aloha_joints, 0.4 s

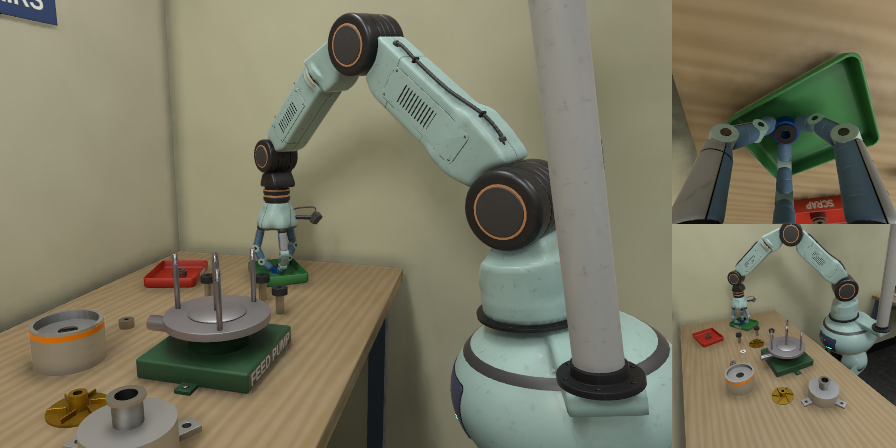R joints 30 34 89 8 48 -101, 452 -277 19, 0 1 -100, 41 91 0, 25, tips 0 -19 146, 19 11 146, -18 11 146. Torso joints 165. Base. Camera 26 799 356, 25 -95 -20, -97 -26 0
[0.530, 0.588, 1.560, 0.135, 0.837, -1.766, 0.17, 0.000, -0.019, 0.146, 0.019, 0.011, 0.146, -0.018, 0.011, 0.146, 0.165, 0.000, 0.000, 0.000]

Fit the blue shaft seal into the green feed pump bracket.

[0.531, 0.583, 1.560, 0.135, 0.842, -1.766, 0.06, 0.000, -0.002, 0.138, -0.002, -0.001, 0.134, 0.003, -0.002, 0.134, 0.165, 0.000, 0.000, 0.000]
